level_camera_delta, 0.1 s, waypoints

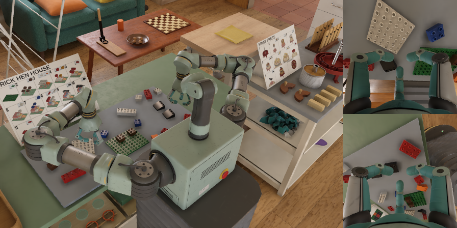R 99 1011 1267, 0 100 0, -18 0 -98, 32, tips 0 -24 133, 21 12 133, -20 12 132. L -287 1050 1022, 0 100 0, 24 0 97, 32, tips 0 24 132, 20 -12 133, -21 -12 132. Base. Camera 1965, 4 65 76, 100 -6 0

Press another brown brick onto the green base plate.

R501500500500500500501t500501500i500500500m500500500 L444499463500497500501i499501499m500500500 B500500500
